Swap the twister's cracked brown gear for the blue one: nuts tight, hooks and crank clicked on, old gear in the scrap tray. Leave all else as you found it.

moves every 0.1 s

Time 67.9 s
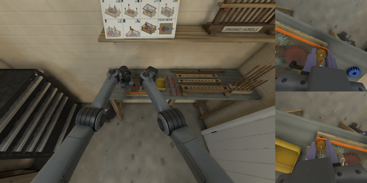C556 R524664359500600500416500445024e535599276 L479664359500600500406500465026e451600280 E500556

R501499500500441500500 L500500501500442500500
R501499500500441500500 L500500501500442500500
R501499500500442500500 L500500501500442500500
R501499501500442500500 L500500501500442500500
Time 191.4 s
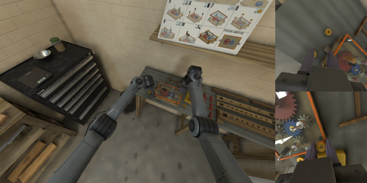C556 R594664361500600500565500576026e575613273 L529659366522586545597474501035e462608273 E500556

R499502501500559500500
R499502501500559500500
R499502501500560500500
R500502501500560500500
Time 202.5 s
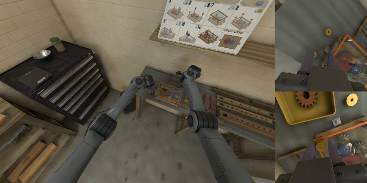C556 R594664361500600500449500414035e572607277 L529659366522586545597474501035e462608273 E500556

R500500500500442501500
R500500500500441501500
R500500500500441500500
R500500500500442500500
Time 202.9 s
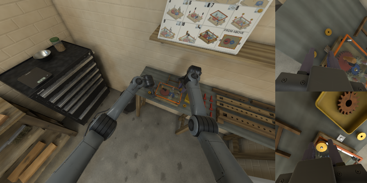C556 R594664361500600500536500407035e575612273 L529659366522586545597474501035e462608273 E500556

R500500500500442501500
R500500500500442501500
R500500500500442500500
R500500500500441500500
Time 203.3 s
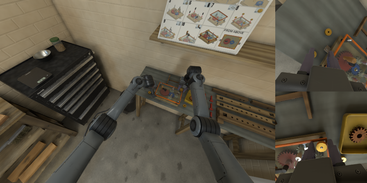C556 R594664361500600500595500469035e577613273 L529659366522586545597474501035e462608273 E500556

R500500501500441501500e510488504
R500500501500442501500
R500499500500442500500
R500500500500441500500
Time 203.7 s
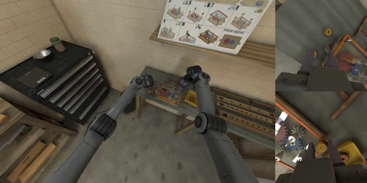C556 R594664361500600500583500555035e581607275 L529659366522586545597474501035e462608273 E500556

R500500500500441500500
R500499500500442501500
R500500500500442501500
R500500500500442500500
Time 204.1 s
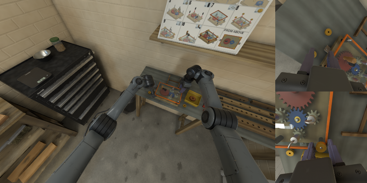C556 R594664361500600500509500600035e585597278 L529659366522586545597474501035e462608273 E500556

R500500500500441500500
R500500500500441500500e501492502
R500500500500441500500e500499500
R500501499500441500500e501501499
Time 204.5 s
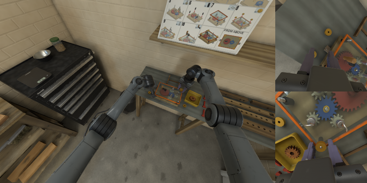C556 R594664361500600500428500569035e586593279 L529659366522586545597474501035e462608273 E500556

R500500500500444500480e501501499
R500500500500460500500
R500500500500477500500
R500500500500489500500
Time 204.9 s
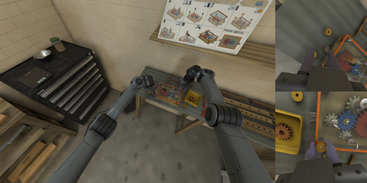C556 R594665361500600500401500514026e586593279 L529659366522586545597474501035e462608273 E500556

hold
hold
hold
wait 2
R500500501500525500500
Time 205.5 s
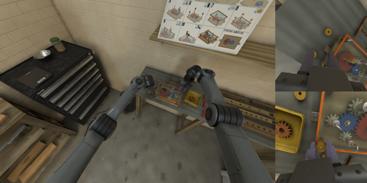C556 R594665361500600500401500511026e586593279 L529659366522586545597474501035e462608273 E500556

R500499501500550500500e499511497
R500499501500559500500
R499499501500560500500
R500499501500559500500
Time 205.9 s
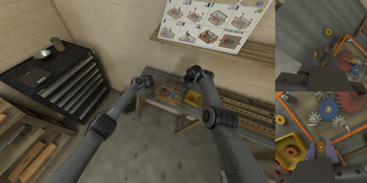C556 R594665361500600500440500580026e585598277 L529659366522586545597474501035e462608273 E500556

R500499501500559500500e492523493
R500499501500560500500
R500499501500559500500
R500499501500559500500
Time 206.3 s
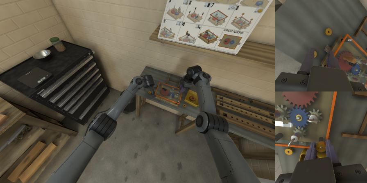C556 R594665361500600500525500597026e581608274 L529659366522586545597474501035e462608273 E500556

R500499501500559500500
R500499501500559500500
R500499501500559500500
R500499501500559500500
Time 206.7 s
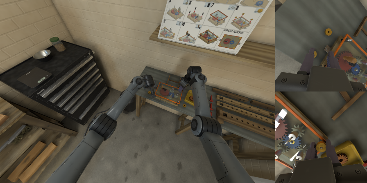C556 R594665361500600500591500541026e577613273 L529659366522586545597474501035e462608273 E500556

R500499501500559500500
R500499501500559500500
R499499501500559500500
R499499501500560500500
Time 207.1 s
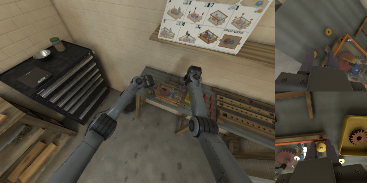C556 R594665361500600500589500454026e575613273 L529659366522586545597474501035e462608273 E500556

R499500501500559500500
R500500501500559500500
R500500501500559500500
R500500501500559500500
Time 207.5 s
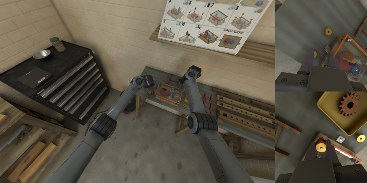C556 R594665361500600500519500402026e572607276 L529659366522586545597474501035e462608273 E500556

R499500501500559500500
R499500501500559500500
R499500501500559500500
R500500501500559500500
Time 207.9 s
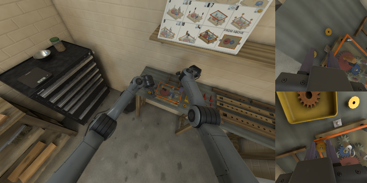C556 R594665361500600500435500424026e570597281 L529659366522586545597474501035e462608273 E500556

R500500501500559500500e500486504
R499500501500559500500e500496501
R499500501500559500500e500500500
R499500501500559500500e501497501
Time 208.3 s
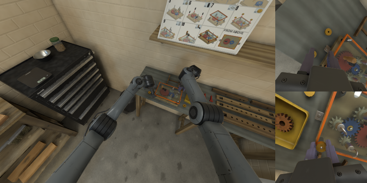C556 R594665361500600500400500504026e570594282 L529659366522586545597474501035e462608273 E500556

R500500501500556500510
R500500501500541500500
R500500501500524500500
R500500501500510500500
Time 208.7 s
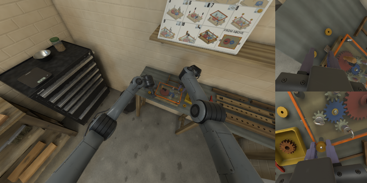C556 R594665361500600500421500562026e570591282 L529659366522586545597474501035e462608273 E500556

hold
R500500500500500500500
hold
hold
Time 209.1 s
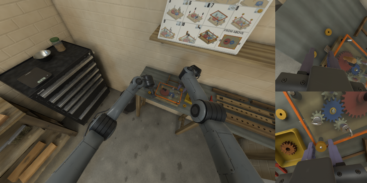C556 R594665361500600500423500564036e570591282 L529659366522586545597474501035e462608273 E500556

hold
R500500500500475500500
R500500500500450500500e499511497
R500500500500442500500
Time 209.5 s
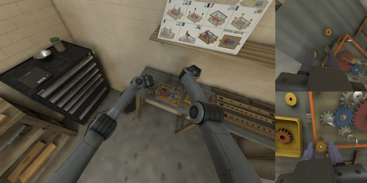C556 R594665361500600500402500520036e570593282 L529659366522586545597474501035e462608273 E500556

R500500500500441500500
R500500500500441500500
R500500500500441501500e504524491
R500501500500441501500
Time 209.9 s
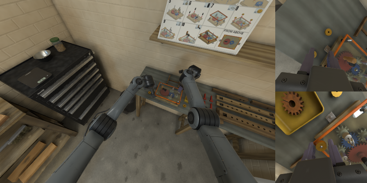C556 R594665361500600500423500436036e571601279 L529659366522586545597474501035e462608273 E500556

R500501499500441500500
R500500500500442500500
R500500500500442500500
R500500500500442501500
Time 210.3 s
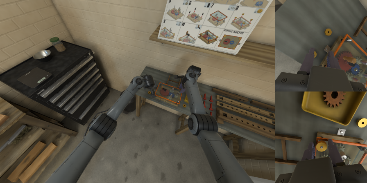C556 R594665361500600499502499400036e573610275 L529659366522586545597474501035e462608273 E500556

R500500500500442501500
R501500500501442501500
R501500500500441500500
R500500500500441500500
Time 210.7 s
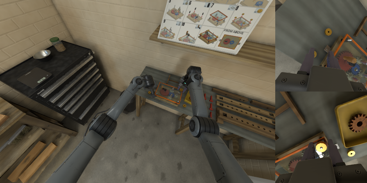C556 R594665361501600500580499440036e576613273 L529659366522586545597474501035e462608273 E500556

R499500501500442501500
R500500500500442501500
R500500500500442500500
R500500500500441500500
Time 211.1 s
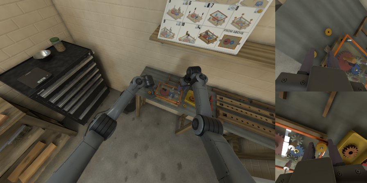C556 R594665361500600500597500525036e579611273 L529659366522586545597474501035e462608273 E500556

R500500500500441500500
R500499500500442501500
R500499500500442501500
R500500501500442500500
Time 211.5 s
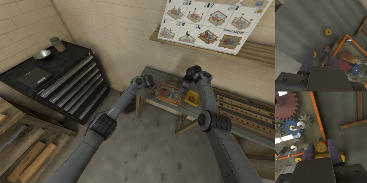C556 R594665361500600500541500591036e583604276 L529659366522586545597474501035e462608273 E500556

R500500500500442500500
R500500500500441500500
R501500500500441500500
R500500500500441500500
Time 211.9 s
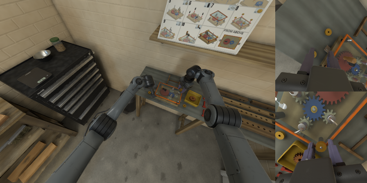C556 R594665361500600500454500589036e585594278 L529659366522586545597474501035e462608273 E500556

R499499500500442501500e500497501
R500500500500441500500
R500501500500444500479e500503499
R500500500500460500500
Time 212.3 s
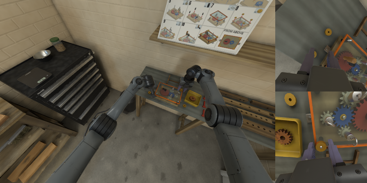C556 R594665361500600500403500526036e586593279 L529659366522586545597474501035e462608273 E500556

R500500499500477500500
R500499500500489500500
hold
hold
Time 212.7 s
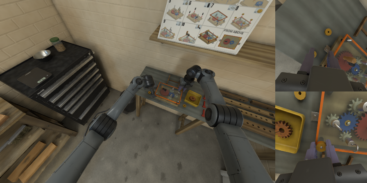C556 R594665361500600500401500511026e586593279 L529659366522586545597474501035e462608273 E500556

hold
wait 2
R500501500500525500500e499508498
R500501501500550500500
R499501501500559500500
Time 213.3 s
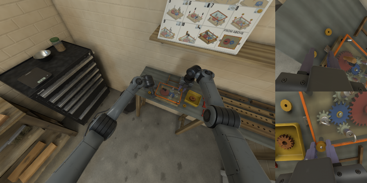C556 R594665361500600500417500556026e585596278 L529659366522586545597474501035e462608273 E500556

R499501501500559500500e495521494
R499501501500559500500
R500501501500560500500
R499501501500560500500
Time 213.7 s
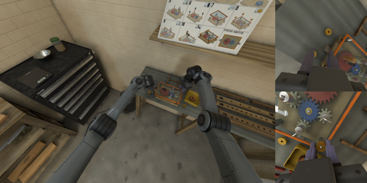C556 R594665361500600500491500600026e583604276 L529659366522586545597474501035e462608273 E500556

R499500501500560500500
R499500501500560499500
R499500501500560499500
R499500501500560500500
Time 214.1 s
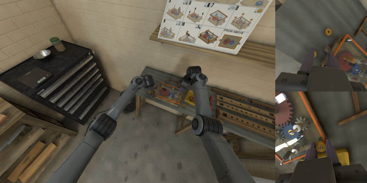C556 R594665361500600499573500569026e579611273 L529659366522586545597474501035e462608273 E500556

R499500501501560500500
R499500501501559500500
R499500501501559500500
R499500501500560500500
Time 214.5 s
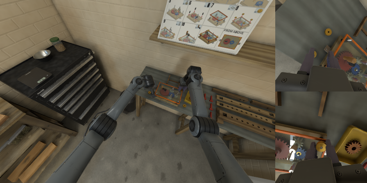C556 R594665361500600500599500486025e576613273 L529659366522586545597474501035e462608273 E500556

R499500501500560500500
R499500501501560500500
R500500501501560500500
R500500501500559500500
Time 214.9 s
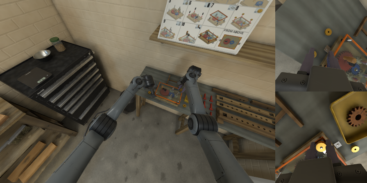C556 R594665361500600500551500414025e573610275 L529659366522586545597474501035e462608273 E500556

R500500501500560500500
R500500501500560500500
R500500501500560500500
R500500501500560500500
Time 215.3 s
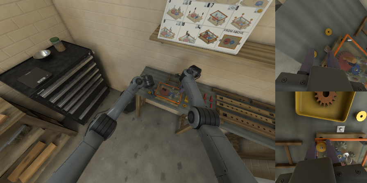C556 R594665361499600500464500407025e571601279 L529659366522586545597474501035e462608273 E500556

R500500501500559500500
R500500501500559499500
R500499501500560499500e499493502
R500499500500561500500e500499500
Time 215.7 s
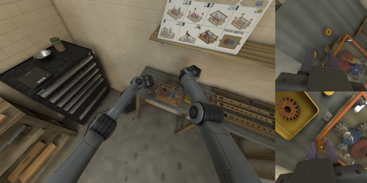C556 R594665361500600500405500468025e570594282 L529659366522586545597474501035e462608273 E500556

R500499500500561500500e500500500
R500500500500562500500
R499500500500558500500e500500500
R499500500500542500500
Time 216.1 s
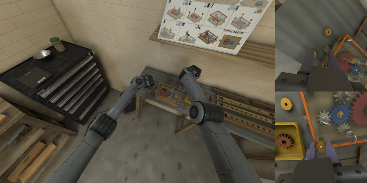C556 R594665361500600500413500550026e570593282 L529659366522586545597474501035e462608273 E500556

R499500500500525500500
R499500500500513500500
hold
hold
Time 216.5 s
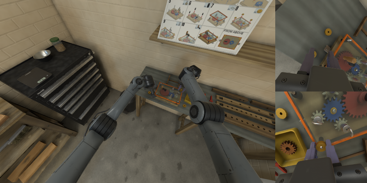C556 R594665361500600500422500563026e570593282 L529659366522586545597474501035e462608273 E500556

R499500500500514500500
R499500500500524500500e501489503
R499500500500517500500
R499500500500507501500
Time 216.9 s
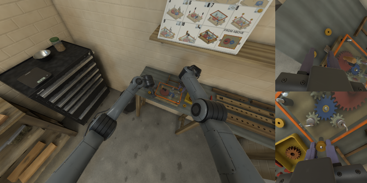C556 R594665361500600500438500579026e570590283 L529659366522586545597474501035e462608273 E500556

hold
hold
R499499500500500500510
hold
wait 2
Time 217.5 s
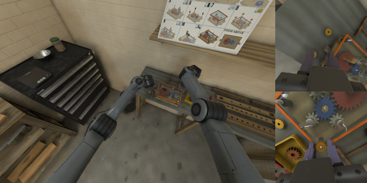C556 R594665361500600500439500579036e570590283 L529659366522586545597474501035e462608273 E500556

hold
hold
R501499500500498500500
R501488499501486500500e497505499
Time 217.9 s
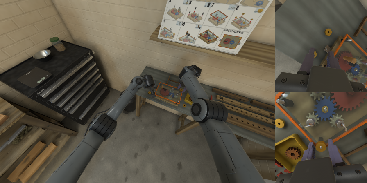C556 R594664361500600500436500577036e570589283 L529659366522586545597474501035e462608273 E500556

R501478497501474499500e495510498
R501483493503466497500e496529492
R503493488505462496500e501543486
R503501484505458495500e510548480
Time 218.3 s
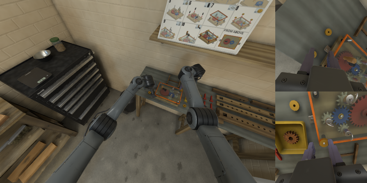C556 R595657358503600507406501534036e569601279 L529659366522586545597474501035e462608273 E500556

R504502483505454492500e521548474
R503503482505452490500e529549467
R502504481504453490500e528549460
R502503481503453488500e521544459
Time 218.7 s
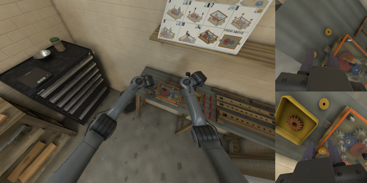C556 R596659350509598519408515465036e580623265 L529659366522586545597474501035e462608273 E500556

R504502481503453486500
R504502482503453485500
R504501482502453483500
R503501481501453481500
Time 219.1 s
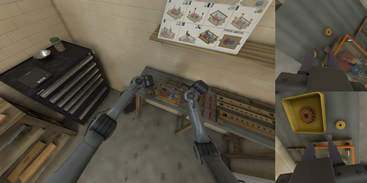C556 R598659342515594531460535415036e584637249 L529659366522586545597474501035e462608273 E500556

R504502481501454479500
R504502482500455478500
R503502482499455477500
R502501485499463479500
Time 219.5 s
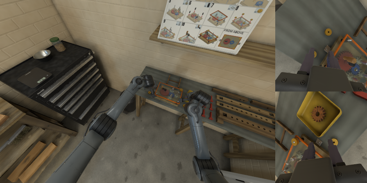C556 R599660333520588543535535413036e583647233 L529659366522586545597474501035e462608273 E500556

R501501492499481489500
R501500498
R500499501500500500500
R500500500
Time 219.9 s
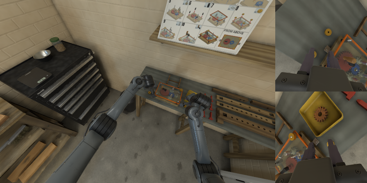C556 R599660332521587545545532417036e582648228 L529659366522586545597474501035e462608273 E500556

R500500500500500500500
R499500502 L498500500 B500500499
R496500503500499500500 L496500501500499500500 B500501497
R494500504 L494500502 B500501494
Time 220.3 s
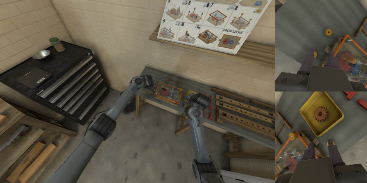C556 R598659333521587545546532417036e582648229 L528659366522586545597474502035e461608273 E500556

R493501506500499500500 L492500502500498500500 B500501492
R493500507500498500500 L490500502 B500502491
R491500508500497500500 L488500502500498500500 B499502489
R488500509500497500500 L484501503500497500500 B499502487
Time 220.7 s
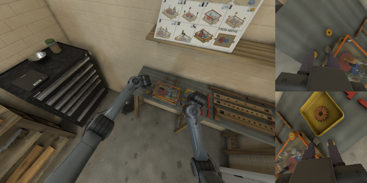C556 R594660337519587546549532419036e580648232 L523659367520586546597474505035e459610273 E500556

R488500510500497500500 L485501502500497500500 B499503485
R486500512500497500500 L483500503500497500500 B500503484
R483500512500496500500 L480500503500496500500 B500503483
R483500513500496500500 L480500503500496500500 B499503481
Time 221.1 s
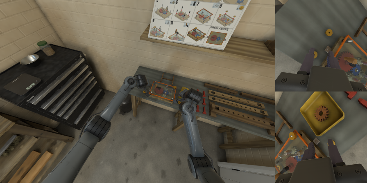C556 R588660342517587547553532421036e577647235 L515659369518586547596474510035e454613272 E500556

R482499513500496500500 L478500502500496500500 B499504480
R481500513500496500500 L477500502500496500500 B499504479
R479500514500496500500 L475500503500495500500 B499504478
R479500513500495500500 L476499502500495500500 B499504478
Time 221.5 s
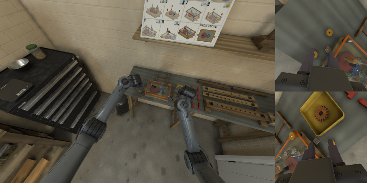C556 R579660348514587547558532425036e573645240 L505659370515586548595474517035e448616271 E500556

R478500513500495500500 L475500501500495500500 B500504477
R477500514500495500500 L473501501500495500500 B500504476
R477499514501495500500 L474500501500495500500 B499504476
R477499512501495500500 L475500500500496500500 B499504477
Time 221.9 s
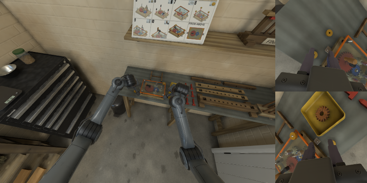C556 R569659354510587549564532430036e567644245 L493659370511586549594474524035e442620269 E500556

R477501511500495500500 L474500499500496501500 B499504477
R477500512500495500500 L474500499500495501500 B499505477
R477500511500496501500 L475500499500495500500 B499505477
R477500510500496500500 L476500498500495500500e487505496 B499504478
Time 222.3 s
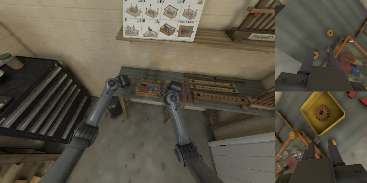C556 R559660359507587549568532434036e562641248 L482659369507586550592475531035e437623267 E500556

R478499510500495500500 L477500498500496500500e488504496 B500503479
R480500509500496500500 L478500498500496500500e490505495 B500503480
R480500508500496500500 L479500497500496500500e491505495 B499504481
R481500506500496500500 L480501496500496500500 B499504482
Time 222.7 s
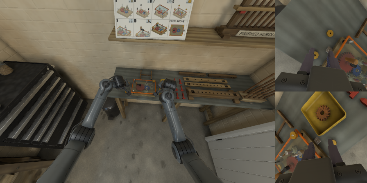C556 R550660362504587550573532439036e557639251 L472659368504586550590475536035e433625265 E500556

R483500505500497500500 L482501497500496500500 B499503483
R485499506500497500500 L484500498500497500500 B500502485
R487500505500497500500 L486499498500498500500 B500502486
R487501504500498500500 L488500498500498500500 B500502488
